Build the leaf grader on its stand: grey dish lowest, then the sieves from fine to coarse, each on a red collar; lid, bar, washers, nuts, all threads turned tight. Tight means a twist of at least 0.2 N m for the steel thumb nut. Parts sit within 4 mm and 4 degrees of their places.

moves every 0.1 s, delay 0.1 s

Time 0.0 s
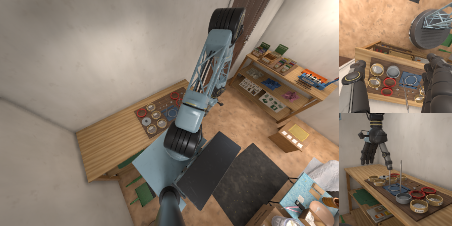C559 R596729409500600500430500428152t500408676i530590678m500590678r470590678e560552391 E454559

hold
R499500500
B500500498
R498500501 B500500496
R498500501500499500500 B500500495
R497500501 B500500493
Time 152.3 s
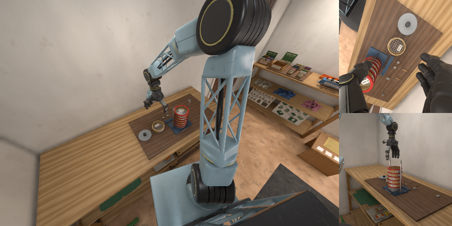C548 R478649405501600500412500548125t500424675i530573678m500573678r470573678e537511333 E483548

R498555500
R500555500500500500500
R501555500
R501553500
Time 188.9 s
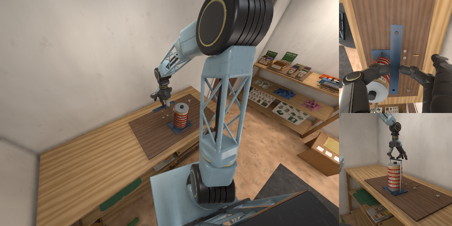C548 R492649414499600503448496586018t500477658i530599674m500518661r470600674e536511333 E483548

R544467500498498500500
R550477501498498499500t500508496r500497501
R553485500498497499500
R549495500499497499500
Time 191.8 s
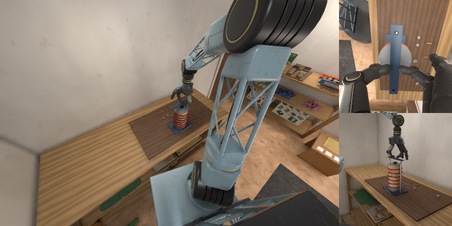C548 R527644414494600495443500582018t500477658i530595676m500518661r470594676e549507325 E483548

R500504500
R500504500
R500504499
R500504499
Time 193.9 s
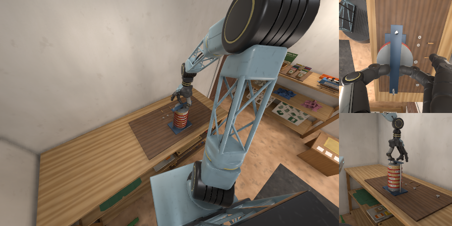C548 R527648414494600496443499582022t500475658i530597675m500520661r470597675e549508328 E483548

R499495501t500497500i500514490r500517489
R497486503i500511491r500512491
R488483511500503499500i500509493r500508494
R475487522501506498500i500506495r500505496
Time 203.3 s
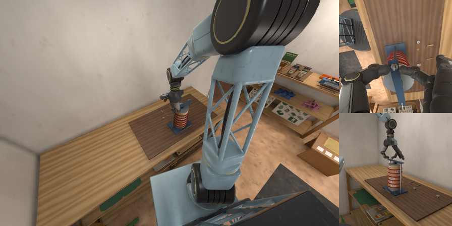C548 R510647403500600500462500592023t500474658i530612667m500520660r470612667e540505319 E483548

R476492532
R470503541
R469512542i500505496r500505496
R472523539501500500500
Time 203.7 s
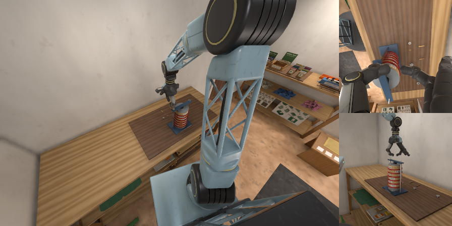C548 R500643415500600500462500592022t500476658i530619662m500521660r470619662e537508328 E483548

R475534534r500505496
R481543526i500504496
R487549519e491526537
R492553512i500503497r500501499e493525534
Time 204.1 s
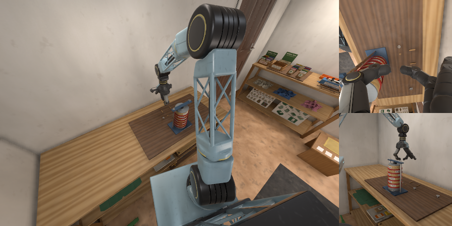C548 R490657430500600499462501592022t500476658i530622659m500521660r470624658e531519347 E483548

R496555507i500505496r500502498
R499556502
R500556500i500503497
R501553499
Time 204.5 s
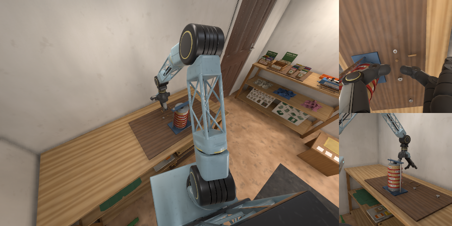C548 R487680434500600500462500593022t500476658i530624657m500521660r470623659e527531362 E483548

R501549499r500503497
R500537499
R501525499
R501511499
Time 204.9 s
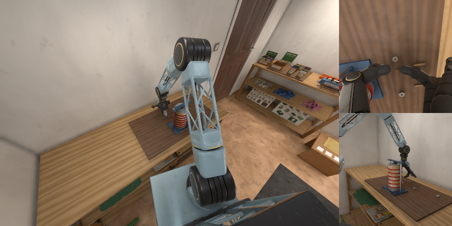C548 R487699433500600500462500593022t500476658i530625657m500521660r470623659e523541371 E483548

R501503500
hold
hold
R500506499
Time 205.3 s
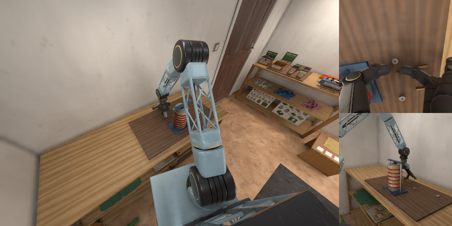C548 R487704434500600500462500592022t500476658i530625657m500521660r470622659e523543373 E483548

R500513499
R500515499
R500513500
R500509500
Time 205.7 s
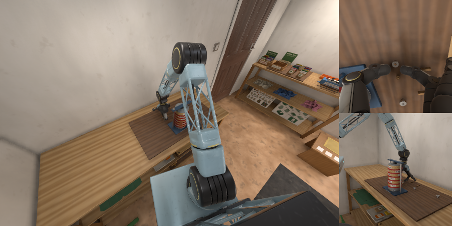C548 R487709433500600500462500592022t500476658i530625657m500521660r470622659e522545375 E483548

R500507500
hold
hold
hold
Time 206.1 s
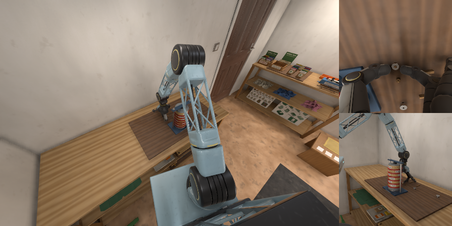C548 R487711433500600500462500592022t500476658i530625657m500521660r470622659e521547376 E483548

hold
Rt500504500m500496500r500502498
Rt500505500m500495500
Rt500505500m500495500
Rt500504500m500495500r500503497
Rt500503500m500496500
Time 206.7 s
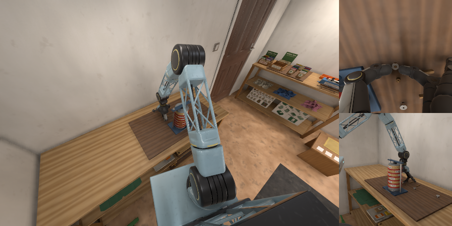C548 R487711433500600500462499592014t500480658i530625657m500517660r470621660e521547376 E483548

Rt500503500
Rt500500499i500499501m500497498r500503497
Rt500502497i500494505m500494496r500501499
Rt500503497i500493506m500492495r500496503
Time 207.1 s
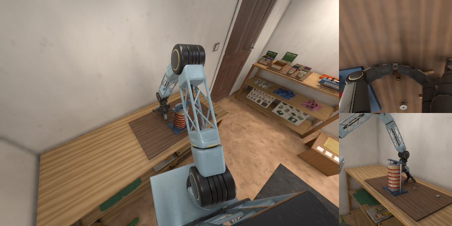C548 R487711433500600500462499592010t500482659i530625657m500515661r470621661e521547376 E483548

Ri500493506r500493505
R500496500t500505498i500492506r500493506
R500489500i500492506m500492497r500496503
R500478500i500492506r500498501
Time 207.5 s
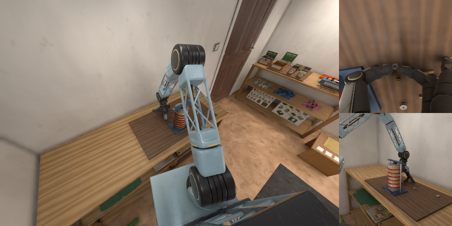C548 R487711433500600500462500592010t500481658i530618663m500514660r470612668e521547376 E483548

R500468500t500505497i500492505
R500458500i500492505r500498501
R500450500i500492505r500496503e513473476
R500445500i500492505r500495503e514472474
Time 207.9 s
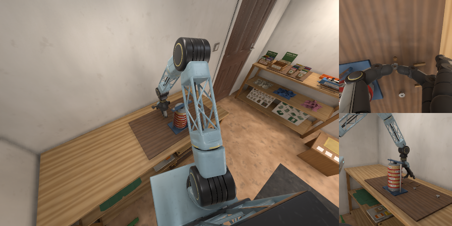C548 R487700433500600501462499593010t500481658i530608670m500514660r470608670e524539369 E483548

R501444500
R504444499i500497501r500500499
R510446498i500499500m500492496r500499500
R517448498i500499500r500497501
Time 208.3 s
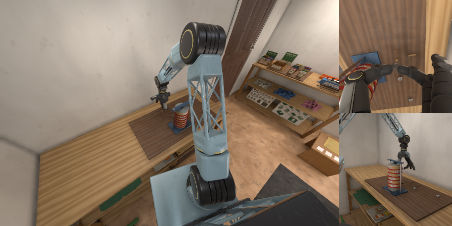C548 R488674433500600501462499592010t500481658i530599675m500514661r470603673e529527357 E483548

R525451497i500497501r500494503
R533456496
R540463494i500496501r500495502
R546470493
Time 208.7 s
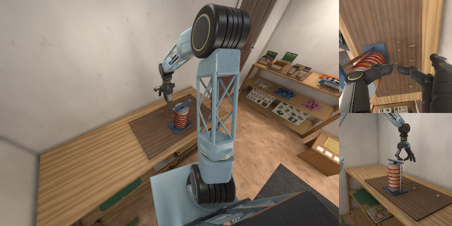C548 R498652432500600501462499592010t500481658i530597675m500514661r470599674e536517344 E483548

R550476493r500496501
R552480493
R553484492
R552487492
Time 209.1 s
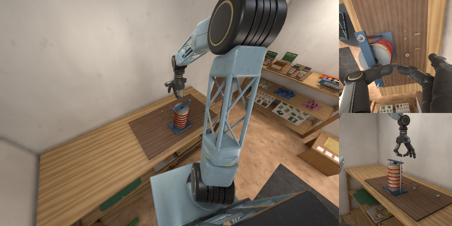C548 R519641429499600501462499592010t500481658i530594676m500514661r470594676e544511333 E483548

R550490493
R540496494
R526503496
R513506499499500499500
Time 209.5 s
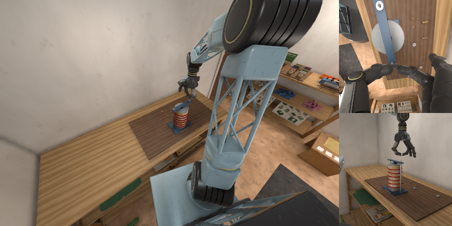C548 R540637426499600501462499592010t500481658i530594676m500514661r470594676e549508327 E483548

hold
hold
hold
hold
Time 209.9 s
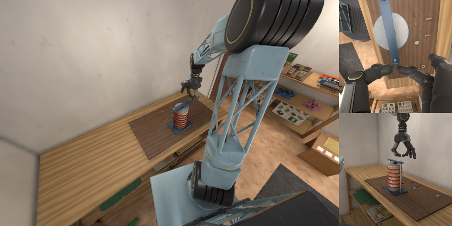C548 R543638426500600500462500592010t500481658i530594676m500514661r470594676e550508328 E483548

R500504500
R500508499
R499510500
R499510500
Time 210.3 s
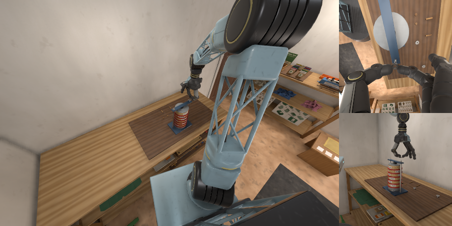C548 R543640425500600500462500592010t500481658i530594676m500514661r470594676e550509328 E483548

R500509500
R500509500
R500509500
R500508500
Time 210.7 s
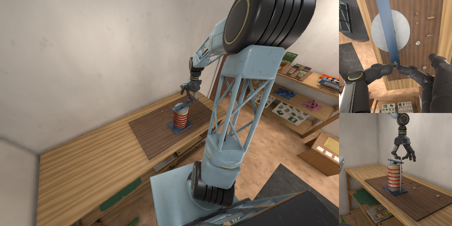C548 R543644426500600500462500592010t500481658i530594676m500514661r470594676e551510331 E483548

R500507499
R500506499
R500505500
R500503500
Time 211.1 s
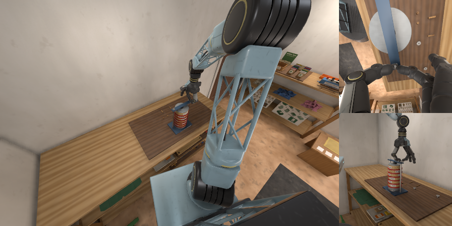C548 R543647425500600500462500592010t500481658i530594676m500514661r470594676e551510332 E483548

hold
R500500500
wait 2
R500501500t500503499m500496498
Rt500501500m500499500
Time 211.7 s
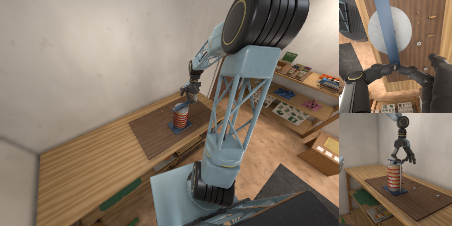C548 R543648425500600500462500592010t500481658i530594676m500514661r470594676e551511333 E483548

Rt500499500m500501500
hold
Rt500498500m500502500
Rt500496500i500513494m500505500r500512494
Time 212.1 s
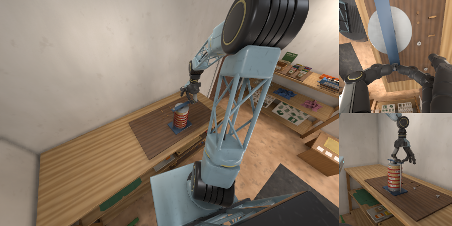C548 R543649426500600500462500592011t500481658i530594676m500515661r470594676e551511333 E483548

Rt500495500i500517491m500507500r500517491
R500499500t500497500i500521488r500521488
R500493500i500518488r500515490
R500485500i500513491r500512492e503496492
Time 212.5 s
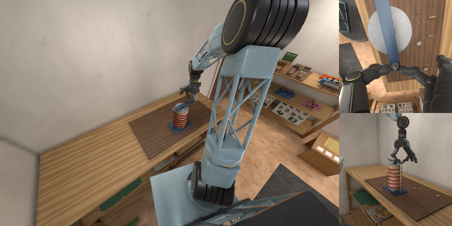C548 R543648425500600500462500592021t500477658i530610668m500521661r470609668e551511333 E483548

R500475500i500508493r500509493
R500469500i500504496r500507495
R499472500i500503497
R500480499i500503497r500503497
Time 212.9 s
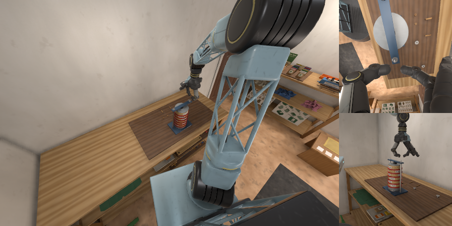C548 R543637426500600500462500592023t500476658i530620661m500522661r470623659e551508328 E483548

R501490500i500503497
R500497500i500503497m500500499r500501499
Ri500503497
Ri500503497
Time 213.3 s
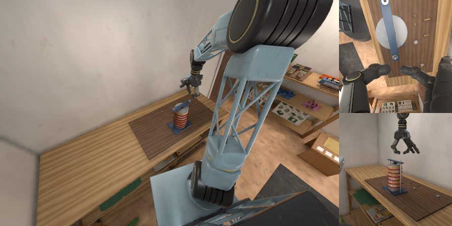C548 R543633425500600500462500592023t500476658i530619662m500522661r470625657e550507325 E483548

Ri500505496
Rt500492508i500505496m500508508
Rt500474518m500529518
Rt500448520i500504496m500547519
Rt500445512m500554511
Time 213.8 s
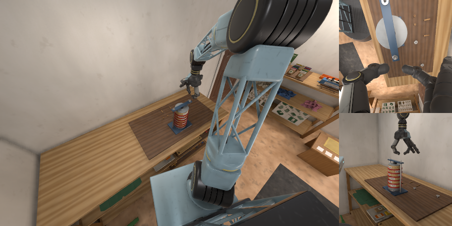C548 R543633425500600500462500592039t500469666i530622660m500531669r470625657e550507325 E483548

Rt500454501i500502498
Rm500525497
Rt500487496
hold
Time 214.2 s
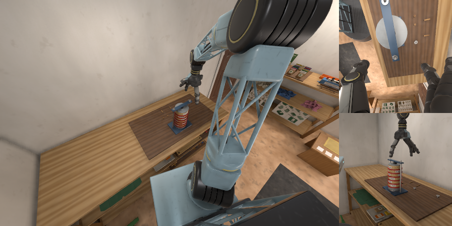C548 R543633425500600500462500592149t500413678i530624657m500585680r470625657e550507325 E483548

R500500500500499500500t500500499m500499499
R500500500500493500500t500504500m500494500
R500500500500484500500t500507500m500491500
R500500500500474500500t500509500m500490500
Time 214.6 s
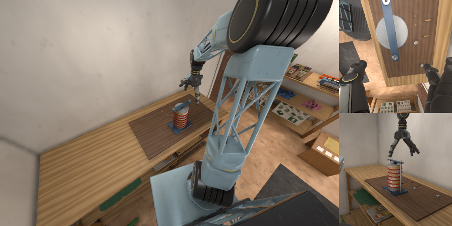C548 R543633425500600500458500591152t500411676i530625657m500587678r470625657e551507325 E483548

R501500500500467500500t500510500m500490500
R501500500500464500500t500509500m500490500
R500500500500462500500t500508500m500489500
R500500500500462500500t500506500m500489500
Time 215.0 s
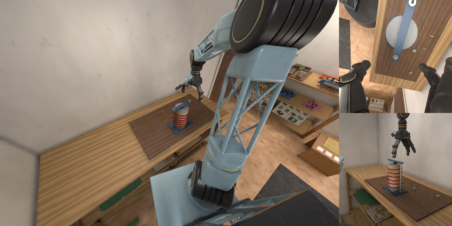C548 R543633425500600500422500562130t500422676i530625657m500575678r470625657e553508325 E483548

R500500500500463500500t500506500m500489500
R500499500500469500500t500507499m500489500
R500499501500476500500t500508499m500488500
R496499506500486500500t500508499m500488500
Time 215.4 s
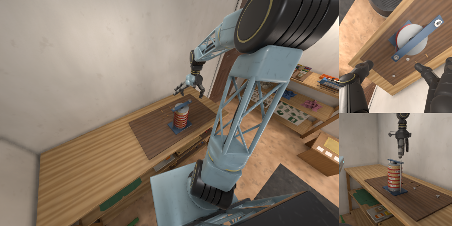C548 R543633425500600500401500513109t500429677i530625657m500561678r470625657e555508325 E483548

R491501513499494500500t500508500m500488500
R485511523499495500500t500509500m500489500
R480523531500493500500t500509500m500489500
R478531534501491500500t500510500m500488500
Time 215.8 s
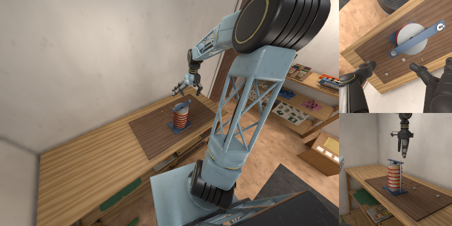C548 R539635431500600499400500497087t500438676i530625657m500547678r470625657e557511332 E483548

R478534534501489500500t500510500m500488500
R479536531501489500500t500509500m500489500e504528542
R480539529501489500500t500510500m500495500e503529540
R484543525501489501500t500511500m500496500e501529537
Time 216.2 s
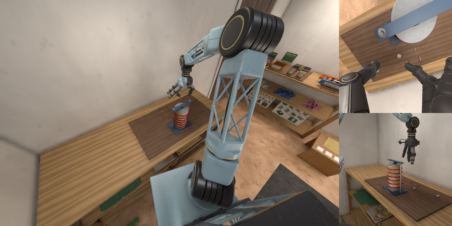C548 R530649445501600499402500482062t500448676i530625657m500534678r470625657e558521350 E483548

R485545521501489501500t500512500
R489548517501489500500t500512500m500498500
R492550513501488500500t500504500m500498500
R494551509501488500500t500502499i500498502m500494498r500498502
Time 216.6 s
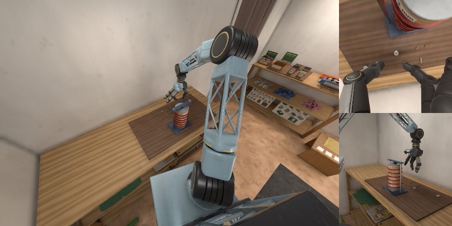C548 R523668455500600499406500465047t500460676i530625657m500530678r470625657e557534366 E483548

R497551506501489500500t500502500i500500499m500499500r500499500
R499549503501491500500t500505500i500500499m500501500r500500499
R500544500501493500500i500501499r500501499
R500532499501496500500t500501500m500501500
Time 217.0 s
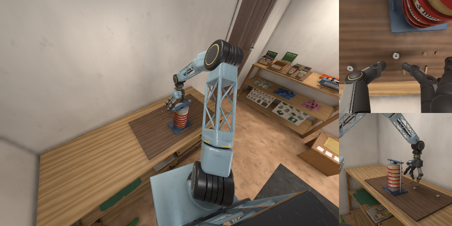C548 R522690458500600499413500450041t500464676i530623658m500528678r470623658e558547377 E483548

R500520500501498500500t500502499i500499501m500495499r500499501
R500509500t500502500i500500501m500501500r500500501
hold
hold
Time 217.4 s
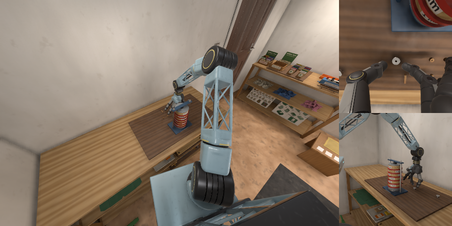C548 R521700458500600500415500447037t500466676i530624657m500527677r470624657e557553381 E483548

hold
hold
R500507500
R499513499
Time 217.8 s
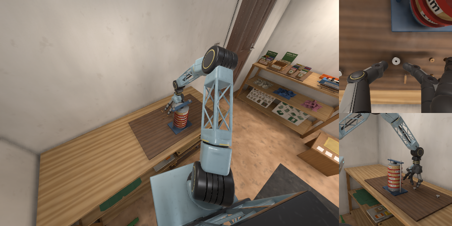C548 R521701458500600500415500447038t500468676i530625657m500530678r470625657e557552381 E483548

R499516500
R499513500
R500509500
R500507500
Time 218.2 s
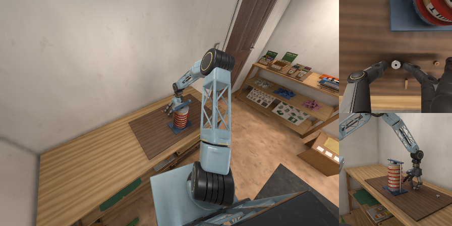C548 R521707457500600500415500447038t500468676i530625657m500530678r470625657e556556383 E483548

hold
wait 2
Rt500502500m500499500
Rt500505500m500495500
Rt500508500m500492500
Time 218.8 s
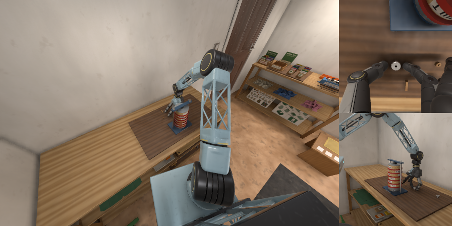C548 R521708458500600500415500447037t500469676i530625657m500529678r470625657e556557384 E483548

Rt500510500m500490500
Rt500503499i500499501m500496499r500499501
Rt500506498i500494505m500492497r500494505
R499499499t500508497i500493506m500488495r500493506
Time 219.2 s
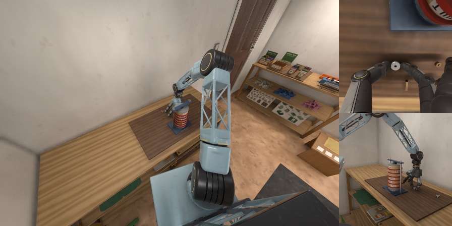C548 R521708458500600500415500447024t500475676i530624657m500523678r470624657e556557384 E483548

R500493500i500492506r500492506
R500485500i500492506r500492506
R500474500i500492506m500489497r500492506
R500464500i500492505r500492505
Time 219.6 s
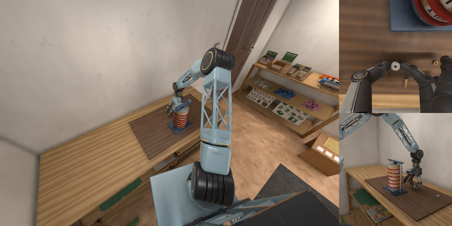C548 R521704457500600500415500447022t500476675i530615665m500522677r470615665e556555383 E483548

R500454500i500492505r500492505
R501449500t500508498i500492505r500492505
R500446500i500492505m500488496r500492505
R500446499499499500500i500492505r500492505
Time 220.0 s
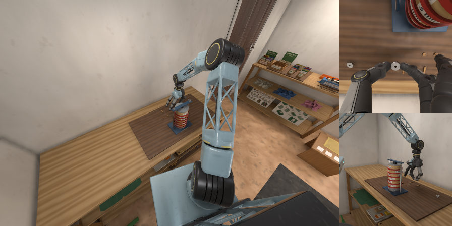C548 R521684458500600501415501447022t500477675i530605671m500522677r470605671e558545375 E483548

R499447498499495501500i500492504r500492504
R499451496499491500500
R498458493500487500500
R498465490500483500500i500497501r500497501
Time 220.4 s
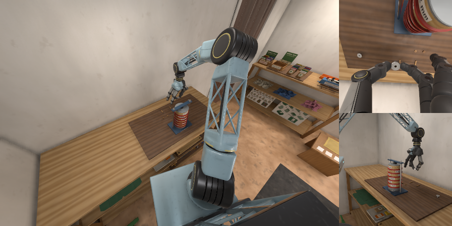C548 R521661456500600500421500439022t500477675i530597676m500522677r470597675e559534366 E483548

R498469487499482500500
R497471485499482500500
R495473481499481500500e509486481
R495475478500481500500
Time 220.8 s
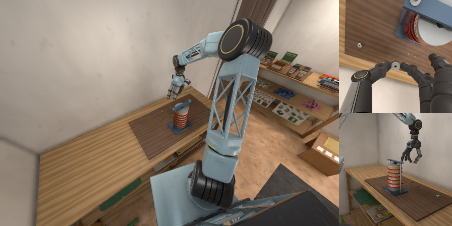C548 R520648450500600500441500420022t500477675i530594676m500522677r470594676e562527357 E483548

R495478475500482500500
R493481473499482500500
R493484471499481500500
R494487470499481501500
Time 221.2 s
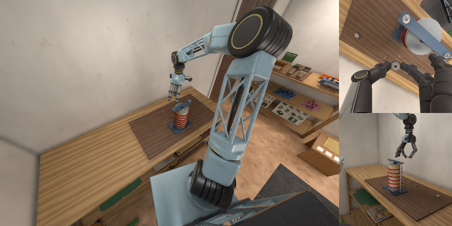C548 R517639439501600500466501406022t500477675i530594676m500522677r470594676e564521347 E483548

R493489469499482501500
R493490469499482500500
R493491469499482500500
R493492468499482500500
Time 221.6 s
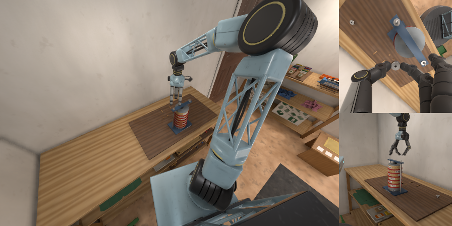C548 R514634425500600500493500400022t500477675i530594676m500522677r470594676e565514336 E483548

R493493468500481500500
R493493469500481500500
R493494468499484500500
R493497469499487501500
